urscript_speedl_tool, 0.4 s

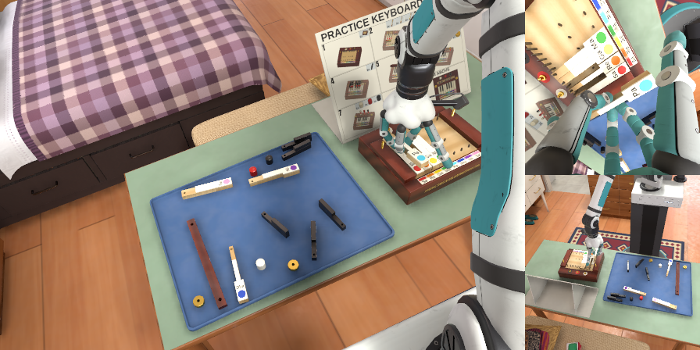R 228 693 626, 1 100 -3, -89 0 -45, 7, tips 0 -12 147, 102 -33 138, 6 9 148, -7 9 147, -97 -32 142. Base. Camera 826, -10 77 63, 99 13 0

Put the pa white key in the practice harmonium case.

speedl(in_tool([-0.034, -0.216, 0.019, -0.01, 0.05, 0.08]), a=5)
rq_move(255)
set_thumb([0.000, 0.000, 0.000])
set_index([0.000, 0.000, 0.000])
set_middle([0.000, 0.000, 0.000])
set_ring([0.000, 0.000, 0.000])
set_little([0.000, 0.000, 0.000])
set_base([0.000, 0.000, 0.000])
